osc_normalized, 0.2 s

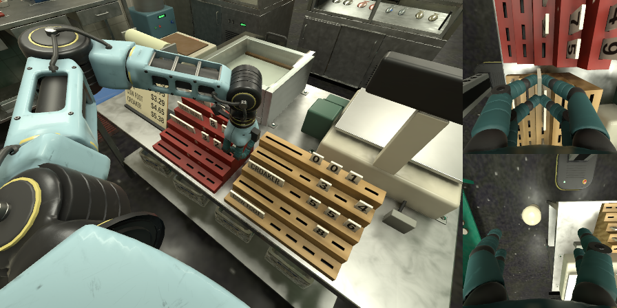R 375 -425 340, 0 0 -100, 0 100 0, 112, tips 19 -66 131, 19 66 131, -19 66 131, -19 -66 131. L 427 272 155, 12 11 -99, 99 0 12, 0, tips 19 7 130, 19 -9 131, -19 -6 130, -19 5 130. Base. Head 39 50. Camera 112 48 599, 50 40 -77, 63 -78 0

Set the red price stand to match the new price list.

[-0.001, 0.003, 0.001, 0.000, 0.000, 0.000, -1.00, 0.000, 0.000, 0.000, 0.000, 0.000, 0.000, 0.000, 0.000, 0.000, 0.000, 0.000, 0.000, 0.044, 0.140, -0.089, 0.025, 0.005, 0.010, 1.00, 0.000, 0.000, 0.000, 0.000, 0.000, 0.000, 0.000, 0.000, 0.000, 0.000, 0.000, 0.000, 0.000, 0.000, 0.000, 0.000, 0.000]
